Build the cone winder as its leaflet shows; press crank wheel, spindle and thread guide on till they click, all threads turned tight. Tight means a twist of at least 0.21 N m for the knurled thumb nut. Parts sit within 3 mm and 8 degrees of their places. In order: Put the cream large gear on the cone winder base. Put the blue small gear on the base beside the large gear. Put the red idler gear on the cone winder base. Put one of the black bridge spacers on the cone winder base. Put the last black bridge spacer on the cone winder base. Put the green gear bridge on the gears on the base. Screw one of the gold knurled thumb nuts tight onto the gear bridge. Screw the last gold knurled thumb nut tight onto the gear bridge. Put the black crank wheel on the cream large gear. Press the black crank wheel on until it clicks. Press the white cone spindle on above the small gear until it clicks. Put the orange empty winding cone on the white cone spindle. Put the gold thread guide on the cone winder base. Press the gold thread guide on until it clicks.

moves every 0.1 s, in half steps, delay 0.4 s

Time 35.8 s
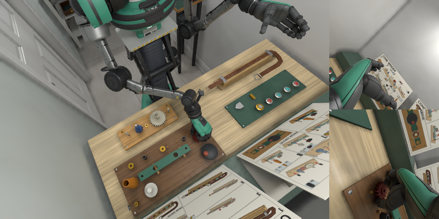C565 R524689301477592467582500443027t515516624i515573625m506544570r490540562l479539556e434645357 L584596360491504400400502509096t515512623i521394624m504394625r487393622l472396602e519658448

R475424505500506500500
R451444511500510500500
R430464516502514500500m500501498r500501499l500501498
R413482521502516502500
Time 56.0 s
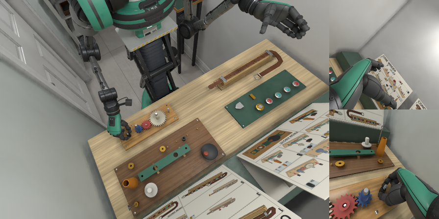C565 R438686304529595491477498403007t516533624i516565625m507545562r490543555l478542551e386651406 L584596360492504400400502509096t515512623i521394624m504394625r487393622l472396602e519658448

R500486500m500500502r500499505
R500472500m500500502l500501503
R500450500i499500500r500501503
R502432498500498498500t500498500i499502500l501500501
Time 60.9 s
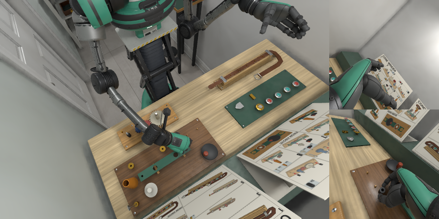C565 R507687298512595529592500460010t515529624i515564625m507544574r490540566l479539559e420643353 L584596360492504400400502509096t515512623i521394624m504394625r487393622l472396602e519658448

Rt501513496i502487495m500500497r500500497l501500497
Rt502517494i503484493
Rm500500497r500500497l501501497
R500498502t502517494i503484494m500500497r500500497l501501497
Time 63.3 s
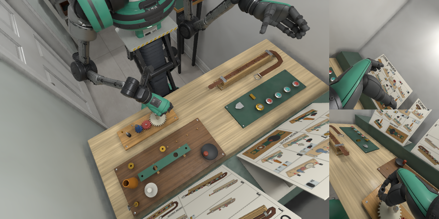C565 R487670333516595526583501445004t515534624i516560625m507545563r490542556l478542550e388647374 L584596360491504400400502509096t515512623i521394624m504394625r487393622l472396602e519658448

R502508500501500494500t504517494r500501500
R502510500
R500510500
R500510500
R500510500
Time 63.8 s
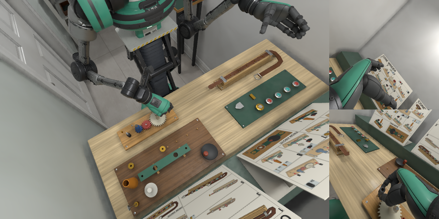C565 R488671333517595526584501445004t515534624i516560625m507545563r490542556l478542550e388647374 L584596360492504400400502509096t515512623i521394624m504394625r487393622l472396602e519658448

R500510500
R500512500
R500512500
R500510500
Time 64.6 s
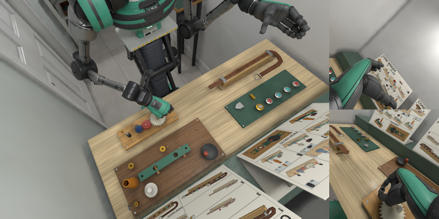C565 R488675333519595527584499445004t517534624i516560625m507545563r490543556l478542550e388648376 L584596360492504400400502509096t515512623i521394624m504394625r487393622l472396602e519658448

R500510500
R500510500
R500510500t501516495
R500510500
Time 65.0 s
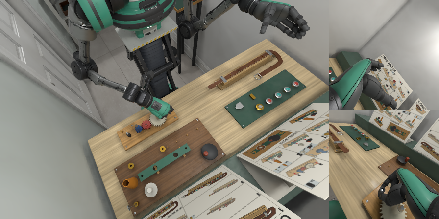C565 R488677333519594527584499445004t517534624i516560625m507545563r490543556l478542550e387648376 L584596360492504400400502509096t515512623i521394624m504394625r487393622l472396602e519658448

R500510500
R500510500
R500510500
R500512500
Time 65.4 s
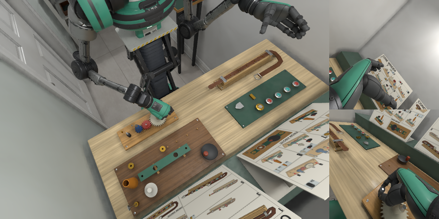C565 R488680333519595527584499445004t516534624i516560625m507545563r490543556l478542550e387648377 L584596360492504400400502509096t515512623i521394624m504394625r487393622l472396602e519658448

R500512500
R500510500
R500510500
R500510502
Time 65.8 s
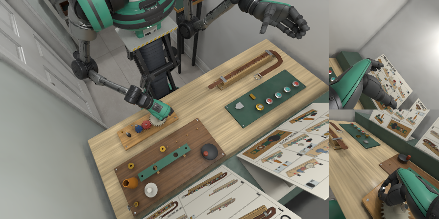C565 R488682333519594527584499445004t516533624i516560625m507545563r490543556l478542550e387648378 L584596360492504400400502509096t515512623i521394624m504394625r487393622l472396602e519658448

R500510502
R500510500
hold
R500498500
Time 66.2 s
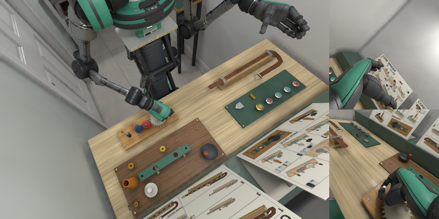C565 R488685333519594527584499445004t516534624i516560625m507545563r490543556l478542550e388648378 L584596360492504400400502509096t515512623i521394624m504394625r487393622l472396602e519658448

hold
hold
hold
hold
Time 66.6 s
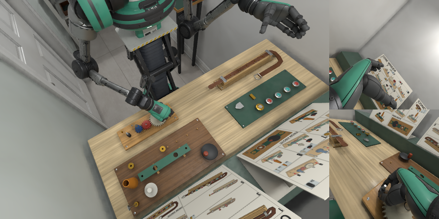C565 R488686333519594527584499445004t516533624i516559625m507545563r490543556l478542550e388649378 L584596361491504400400502509096t515512623i521394624m504394625r487393622l472396602e519658448

Rt503517494
Rt502510497i501490497
Rt500502500i500498500
Rt500499500i500501500
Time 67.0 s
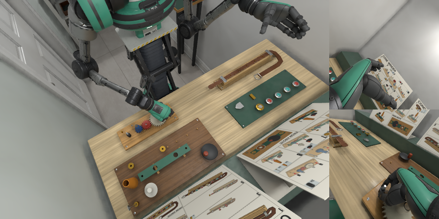C565 R488685333519595527584499445004t515533624i516559625m507545563r490543556l478542550e388649378 L584596360492504400400502509096t515512623i521394624m504394625r487393622l472396602e519658448

Rt500499500i500501500
Rt500498500i500502500
Rt500498500i500502500
Rt500494500i500506500m500499503r500498502l500499502
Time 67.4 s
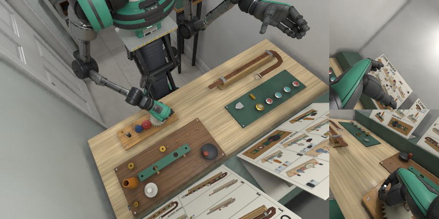C565 R488685333519594527584499445006t516532624i516561626m507545563r490543556l478542550e388649378 L584596360492504400400502509096t515512623i521394624m504394625r487393622l472396602e519658448

Rr500499504l500499503
Ri499504500m500499507r500497504l501498506
Rm499500506r500499506l501499503
Rm499500506r500500504
Rm500499503r500500504l500500502
R500496498m500500502
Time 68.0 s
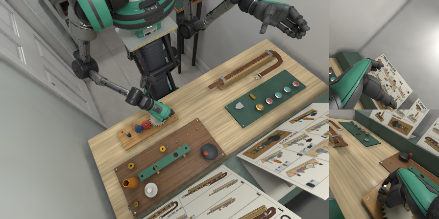C565 R488685333519595527584499445014t515527624i516567626m507544565r490542558l478541552e388649378 L584596360492504400400502509096t515512623i521394624m504394625r487393622l472396602e519658448

R500486498m500500502r500500502
R499470494498502502500l500500502
R500450488495502503500r500500501
R500438478493504505500t500496500i500504500
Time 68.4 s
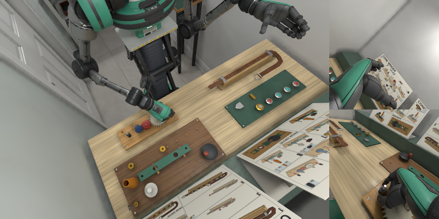C565 R488685333519594527584499445016t515525624i515568626m506543572r490541564l478540556e388649378 L584596360492504400400502509096t515512623i521394624m504394625r487393622l472396602e519658448

R500434465490508508500t500491500i500509500l501499501
R499442451488510512500t500489500i500510500
R499460439485512516500
R499478431482514519500
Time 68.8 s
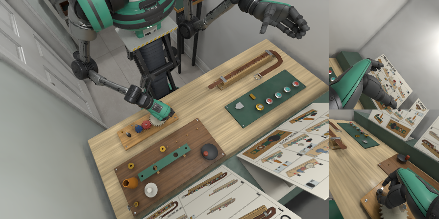C565 R488679332518595525583499444016t515525624i515568626m506543574r490541566l478540559e388648376 L584596360492504400400502509096t515512623i521394624m504394625r487393622l472396602e519658448

R498490424480516521500
R498496420480516523500
R498498420480516523500
R498500420478516522500
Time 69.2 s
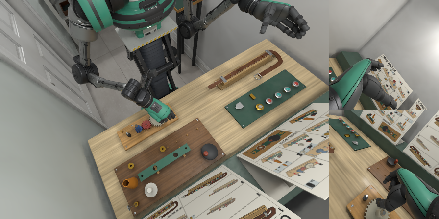C565 R487668322511598515579500439031t515515624i515578626m506543574r490540566l479539560e392646368 L584596360492504400400502509096t515512623i521394624m504394625r487393622l472396602e519658448

R498500420478516522500
R498500420478516522500
R496500420478516520500
R498506422480516521500
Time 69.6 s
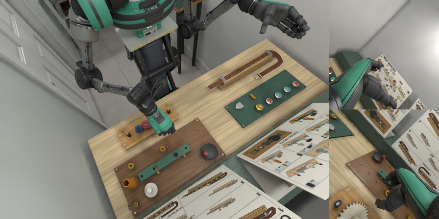C565 R486667304496600501571503429033t515514624i515579626m506543574r490540566l479539560e400644359 L584596360492504400400502509096t515512623i521394624m504394625r487393622l472396602e519658448

R499518431482514519500
R500530445485512516500
R499538461488508510500
R498540475491504506500
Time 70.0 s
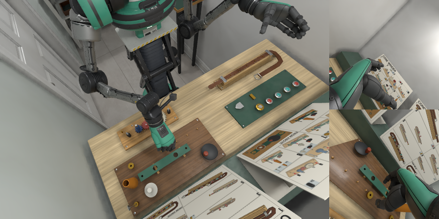C565 R485667287480597487561502421033t515514624i515579626m506543574r490540566l479539560e408641352 L584596360492504400400502509096t515512623i521394624m504394625r487393622l472396602e519658448

R498534487495502503500
R499524496
R500512500
hold
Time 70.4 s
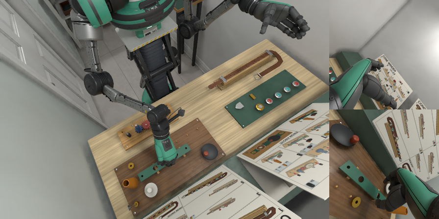C565 R485672274467592480553501415033t515514624i515579626m506543574r490540566l479539560e416639348 L584596360492504400400502509096t515512623i521394624m504394625r487393622l472396602e519658448

hold
hold
R500508500
R500518500500500502500
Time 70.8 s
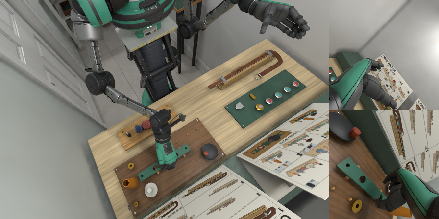C565 R485677272466591479552500415033t515514624i515579626m506543574r490540566l479539560e417640349 L584596360492504400400502509096t515512623i521394624m504394625r487393622l472396602e519658448

R500530500
R498534500
R498534500
R498528500t500504500i500497500
R500518502t500506500i500495500
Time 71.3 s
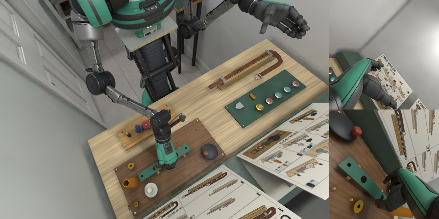C565 R485679272465591479552500415033t515514624i515579626m506543574r490540566l479539560e417640349 L584596360492504400400502509096t515512623i521394624m504394625r487393622l472396602e519658448

R500510502i500494500
Rt500505500i500494500
Rt500504500i500493500
Rt500504500i500493500
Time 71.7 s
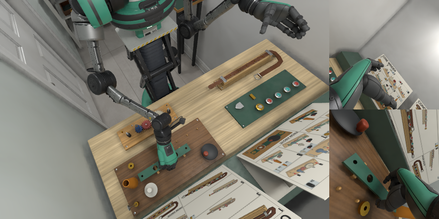C565 R485686272465591479552500415032t515514624i515579626m506543574r490540566l479539560e418641351 L584596360492504400400502509096t515512623i521394624m504394625r487393622l472396602e519658448

Rt500504500i500496500
Rt500503499i501494498
Rt501512497i502486496m500500498r500500498l500501498
Rt501520495i503478493m500500497r500500497l500500497
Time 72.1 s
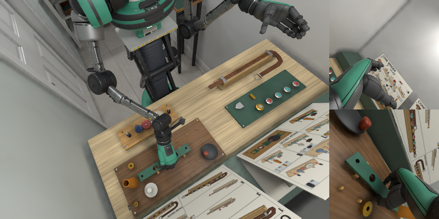C565 R485687272465591479552500415021t516521624i515571626m506543574r490540566l479539560e418642351 L584596360492504400400502509096t515512623i521394624m504394625r487393622l472396602e519658448

Rt502524494i503477493m500500497
Rm500500497r500500497l501500498
Rm500500497r500500497l501501498
R500498500m500500497l501501498
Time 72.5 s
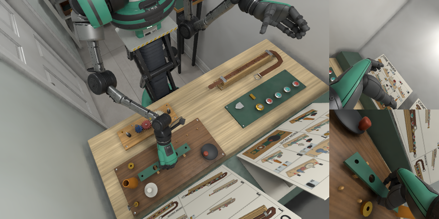C565 R484687272465591479552500415019t516522624i516568625m506543573r490540565l479539558e418642351 L584596360492504400400502509096t515512623i521394624m504394625r487393622l472396602e519658448

R500488500500498500500m500500497r500500497l500500498
R500478502500496500500
R497464506500490500500m500500497r500500497l500500498
R496452511500482500500
R493444515500474500500m500500497r499501498l500501498
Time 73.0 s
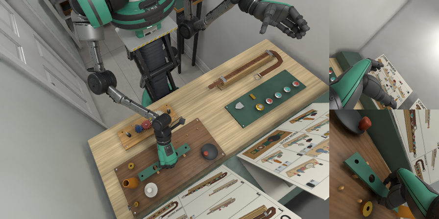C565 R484687272465591479552500415018t516523624i516568625m506544569r491540561l479540555e418642351 L584596360492504400400502509096t515512623i521394624m504394625r487393622l472396602e519658448

R490442519500468500500
R490446521502464500500
R490450521502464500500m500501499r500502499l500501499
R490458521500464500500
